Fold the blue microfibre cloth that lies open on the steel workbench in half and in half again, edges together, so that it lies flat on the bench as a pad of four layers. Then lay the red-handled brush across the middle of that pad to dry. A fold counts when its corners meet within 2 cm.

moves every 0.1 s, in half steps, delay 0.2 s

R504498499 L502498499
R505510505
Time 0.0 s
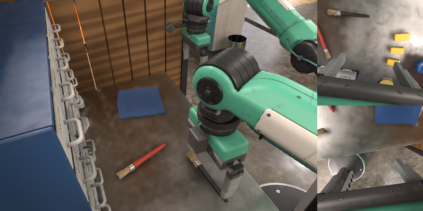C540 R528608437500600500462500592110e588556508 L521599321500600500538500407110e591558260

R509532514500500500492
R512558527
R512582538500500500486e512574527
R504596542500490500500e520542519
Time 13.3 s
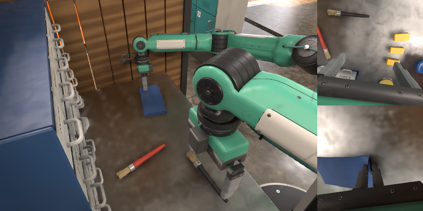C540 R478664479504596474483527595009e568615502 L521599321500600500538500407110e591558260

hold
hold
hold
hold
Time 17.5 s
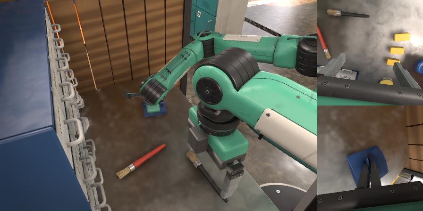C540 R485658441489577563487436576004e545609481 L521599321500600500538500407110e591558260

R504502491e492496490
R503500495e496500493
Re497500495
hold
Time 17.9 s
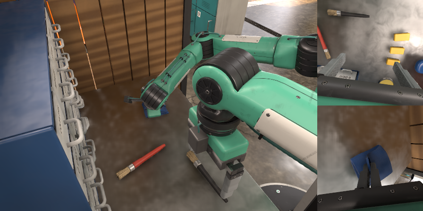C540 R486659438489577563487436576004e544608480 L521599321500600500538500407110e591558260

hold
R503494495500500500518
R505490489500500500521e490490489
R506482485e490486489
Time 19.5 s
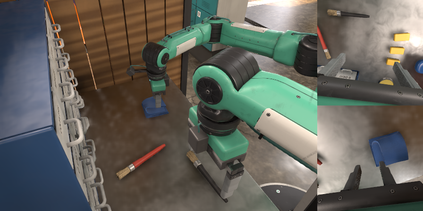C540 R493645430499600504483496598042e556598495 L521599321500600500538500407110e591558260

hold
R504502507506498501505
R504508517510494502510
R504520534514492503500
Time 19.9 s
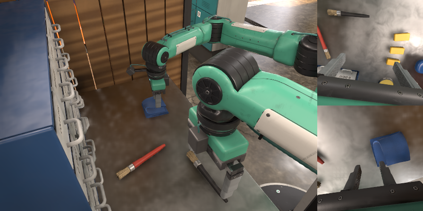C540 R493645430499600505482495598047e557598495 L521599321500600500538500407110e591558260

R505530546516492504500
R507540547514494503500
R506544543510496502500
R505544530
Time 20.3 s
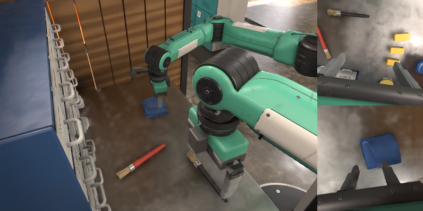C540 R494652439496599515477485596052e560598498 L521599321500600500538500407110e591558260

R504542519
R502532509
R501518502
R502506499
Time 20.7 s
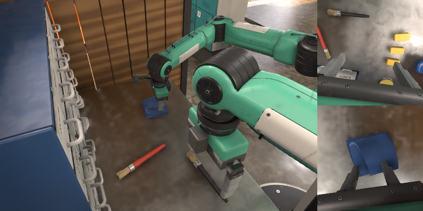C540 R494661444496598517476483596052e562600500 L521599321500600500538500407110e591558260

hold
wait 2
R502500500
R502506500
R502506499
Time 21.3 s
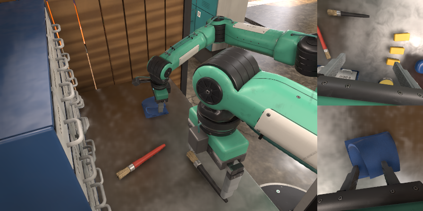C540 R494662444495599517476483596052e562600500 L521599321500600500538500407110e591558260

R502504499
hold
hold
R502502499502500500493
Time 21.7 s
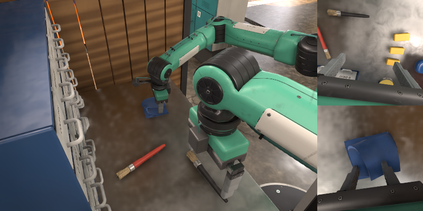C540 R494663444495599517476483596052e562600500 L521599321500600500538500407110e591558260

R503500497
R505500495504500501495
R506500493
R504502493504500501495
R504500493504500501500
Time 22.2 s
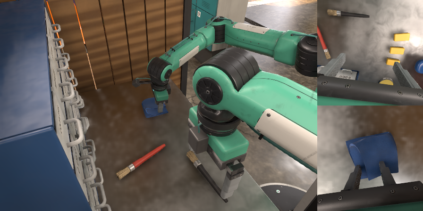C540 R494663444495598518476482595041e562600500 L521599321500600500538500407110e591558260

R503500495504500501495
R504502493504500501500
R506500493504500501495
R506500493
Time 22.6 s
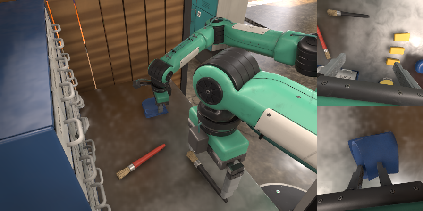C540 R495663442494598521476479595031e560601498 L521599321500600500538500407110e591558260

R503502495502500500500
hold
hold
hold
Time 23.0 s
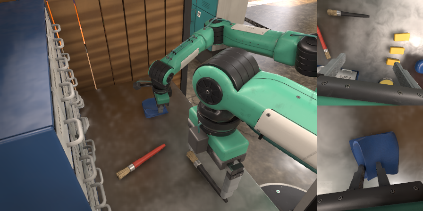C540 R495663442494597522477477595026e560601498 L521599321500600500538500407110e591558260

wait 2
R505500497502500500497
R503500495504500501504
R503500495504500501500
R503500497504500501500
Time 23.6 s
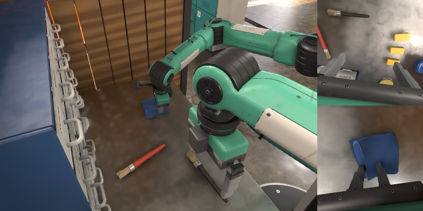C540 R495663441494597524477476594021e559601497 L521599321500600500538500407110e591558260

R505498497
R505496497
R502494499
R502490499
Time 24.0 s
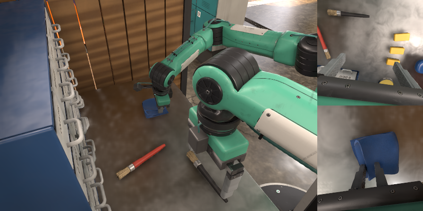C540 R495663440493597525477474594021e559601497 L521599321500600500538500407110e591558260

R503486497
R503482495
R506476493
R506470493
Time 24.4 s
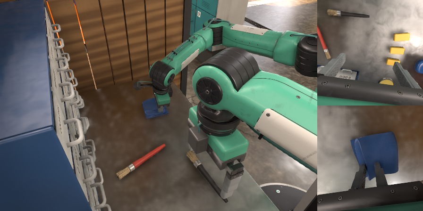C540 R495661440493597525477474594020e558601497 L521599321500600500538500407110e591558260

R504468493
R504470493
R503480495
hold
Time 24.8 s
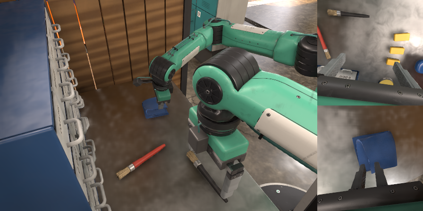C540 R496655439493597525477474594020e558600496 L521599321500600500538500407110e591558260

hold
hold
R502488482497494497505
R500478463495488495509
R493472433493486494500
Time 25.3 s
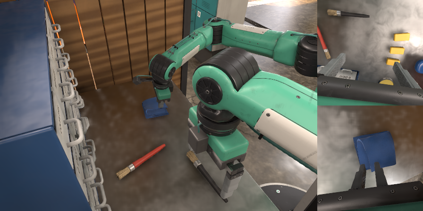C540 R496654438494597525476474594020e557600496 L521599321500600500538500407110e591558260

R487470408491484496504
R480476395489482495500
R478482394491482494504e441502427
R476488394491484496500
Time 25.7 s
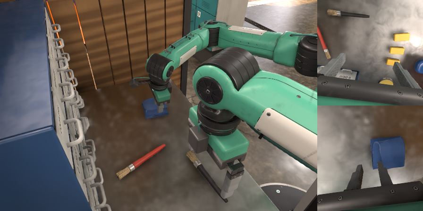C540 R493649422495598518465481592033e548601486 L521599321500600500538500407110e591558260

R473492395493486496504
R473498395491486496500
R473502395490484498500
R474510401490482498500
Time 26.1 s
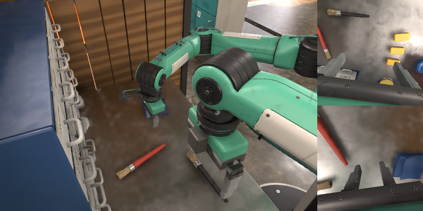C540 R487647400498599511454489588041e537602468 L521599321500600500538500407110e591558260

R478518411488480497500
R486522439488482497500
R493522470490486500503
R498512489494492501500
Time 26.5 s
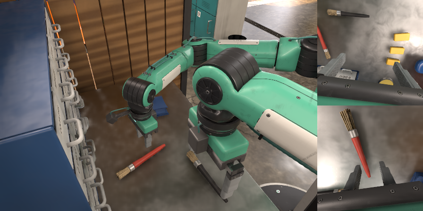C540 R481650381499600504443496582041e532605456 L521599321500600500538500407110e591558260

R503502497
hold
hold
hold
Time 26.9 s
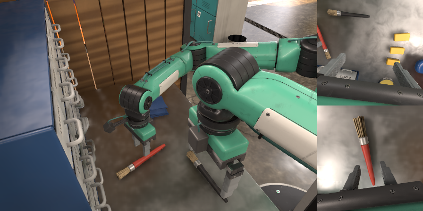C540 R480653377500600500438500578044e531607454 L521599321500600500538500407110e591558260

hold
R501514494500498500500
R498530489502496500492
R497546485e497514479
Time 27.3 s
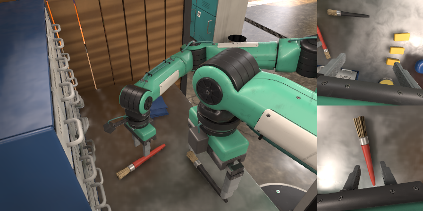C540 R480653377500600499438500578044e531607454 L521599321500600500538500407110e591558260

R497554487500498500491
R498544491
R501528496
R502510499
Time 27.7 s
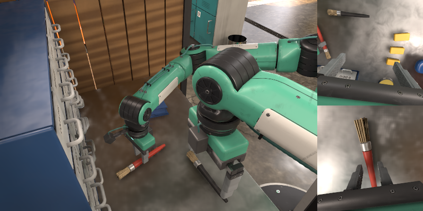C540 R479664374500600500436500577034e531611451 L521599321500600500538500407110e591558260

hold
R502498499
R502498499500500500474
hold
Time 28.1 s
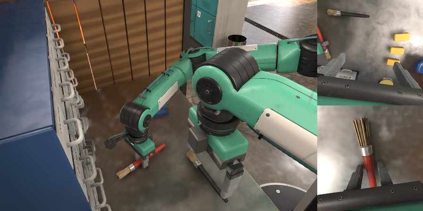C540 R479666374500600500436500577034e531612451 L521599321500600500538500407110e591558260

hold
hold
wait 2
R504480509
R505462522500502500500
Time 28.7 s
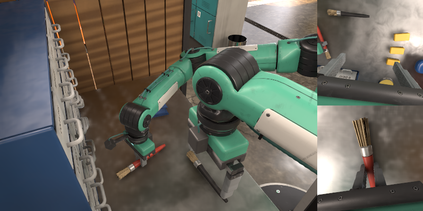C540 R479667374500600500436500577017e531612451 L521599321500600500538500407110e591558260

R510452545500506500500
R513452567500512500500
R516458582500516500500
R516466588500516500500
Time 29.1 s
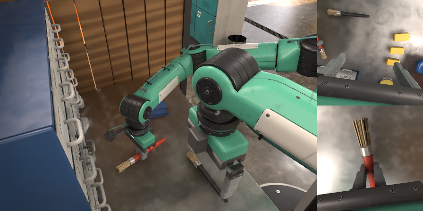C540 R480659381500600500438500579017e533608459 L521599321500600500538500407110e591558260

R516474590500514500500e530480567
R516478588500514500500
R516480588500514500500
R516482590500514500500
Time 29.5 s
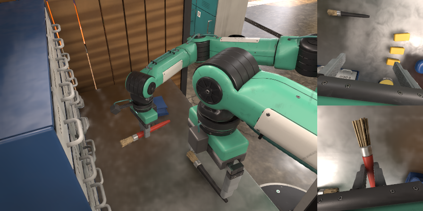C540 R483653400500600500448500585017e541604475 L521599321500600500538500407110e591558260

R515488592500514498500
R515490592500516498500
R516494590502516500500
R516496590502516500500
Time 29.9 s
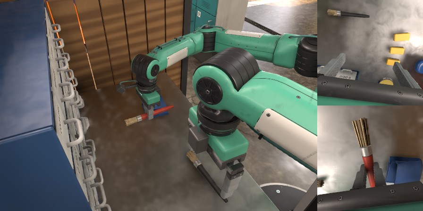C540 R486650420500600499457500590017e551602489 L521599321500600500538500407110e591558260

R515502586500518500500
R515510577500520500500
R510514554500516500500
R506514528500510500500
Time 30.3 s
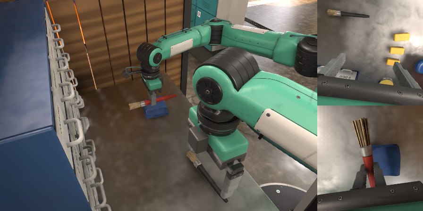C540 R489650437500600500468500595017e559600497 L521599321500600500538500407110e591558260

R504508511
hold
hold
hold
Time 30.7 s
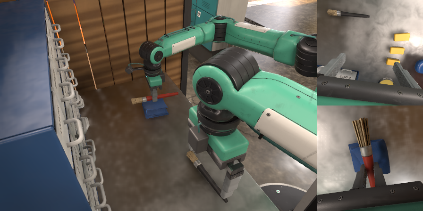C540 R490653445500600500476500597017e564600501 L521599321500600500538500407110e591558260

hold
hold
R503498497
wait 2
R502496499
hold
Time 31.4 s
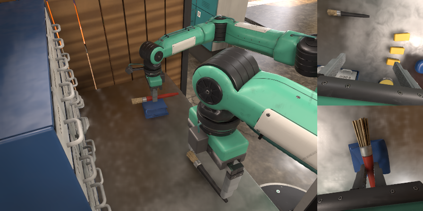C540 R490653445500600500476500597017e564600501 L521599321500600500538500407110e591558260

R502498499
R502504500
R501512502
R501516502
R503518503
R502516499
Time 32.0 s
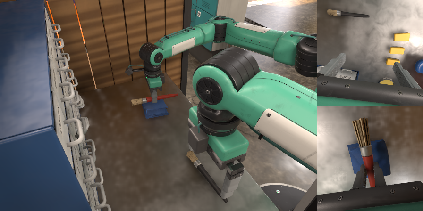C540 R490656446500600500476500597017e564600501 L521599321500600500538500407110e591558260

R503512497
R504508493e493500494
R506508491e493500494
R505506489e493500494
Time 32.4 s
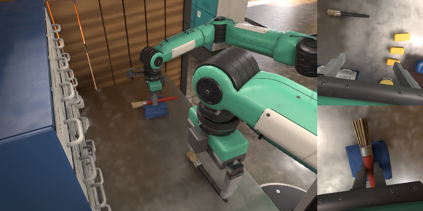C540 R490659445500600500476500597017e564601501 L521599321500600500538500407110e591558260

R505504489
hold
hold
hold
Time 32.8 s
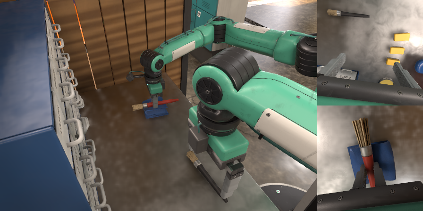C540 R490661443500600500476500597017e563600501 L521599321500600500538500407110e591558260

R502498499501500496500
R503500497502500492500
R503500495502500492500
R503500495504500493500
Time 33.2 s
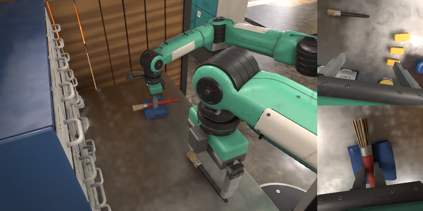C540 R490661443503600500476500597017e562601500 L521599321500600500538500407110e591558260

R503500495503500495500
R503502495501500496500
hold
hold
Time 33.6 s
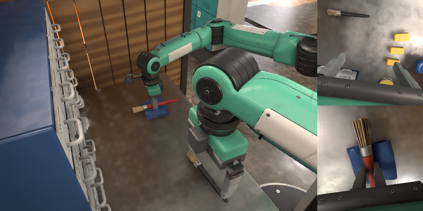C540 R490661442507600502476500597017e560602498 L521599321500600500538500407110e591558260

hold
R504500501497500512500 L502502511505488503492
R504502499495500521500 L500508527509476506476
R507500489496496518500 L499516547515462508500
R509500478499490506500 L497524565520452509483
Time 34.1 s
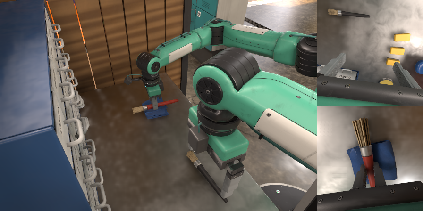C540 R490662442504600501476500597017e561601499 L521599322499600501541501409104e591558259

R512500460500484500500 L492536576522448509500
R515500446500480500500 L490542584525448508484
R519500439500476500500 L491546592526448504500
R521498439500476500500 L492548595526448502485
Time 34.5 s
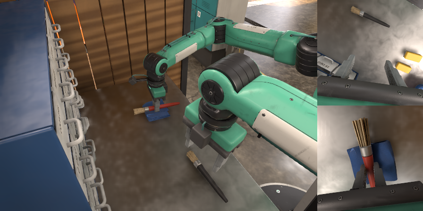C540 R492662436497600499467500595017e561602499 L519606337490598514571517432058e588563261

R520498441500476500500 L492554597528450503500e476528533
R516498448500478500500 L490556596529452501486
R514500460500484500500 L488556594529454499500
R508498473498490500500 L486556593530456497492
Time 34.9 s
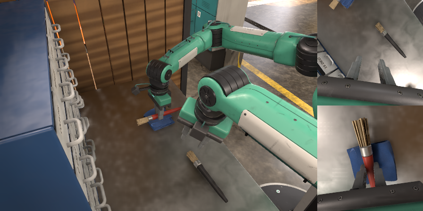C540 R495662425497600499453500588017e558604496 L517616356481595526589528463038e585567266

R505488489 L486560593530456495500
R502476500 L487562591532456495500
R498470508490500498500e503486505 L485562589534456494500
R495468511481498492500 L484562587535456492500
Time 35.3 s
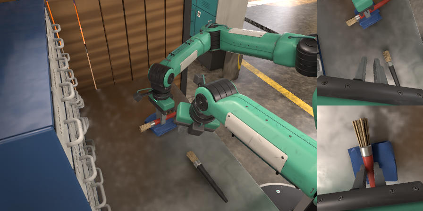C540 R497661419497600498446500584017e555605493 L514629376473588538596529501016e579575276

R492474515474498488500 L483564582535458490500
R494484515469498484500 L482564578538460488500
R495490513467498484500 L478562567536464488500
R496496509466498486500 L478556557529470490500
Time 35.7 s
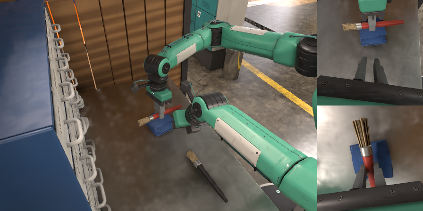C540 R495655422504598483446516582017e559602497 L510644398464578551590514541016e574590289

R499498506472498489500 L483544539515482495500
R501500502481498492500 L488530524506494499500
R502498499491498496500 L496512509
hold
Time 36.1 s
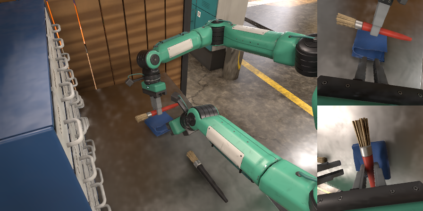C540 R494655425514591462447540575017e561603499 L506655409459571558582500558016e573600297

L503498497
L502498499
L502498500
L502502509
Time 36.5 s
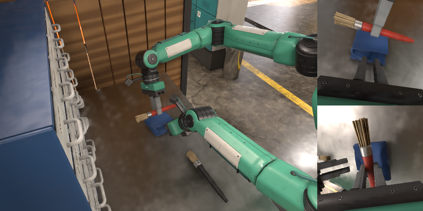C540 R494655424516590460447542574017e561603499 L505656410459570558582500558016e573601297

L500506516
L500508518
L501508515
L502506509
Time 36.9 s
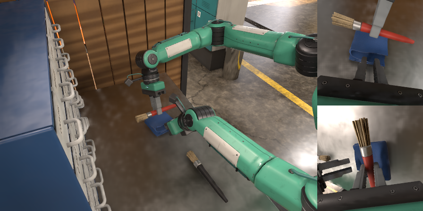C540 R494655425516590460447542574017e561603499 L505658412459571558582500558016e573602301

L503504505
L502504500
L502504499
hold
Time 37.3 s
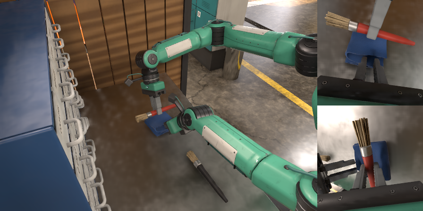C540 R494655424516590460447542574017e561603499 L504659414459571558582500558016e573603303

L502502499
L502502499
L504502499
hold
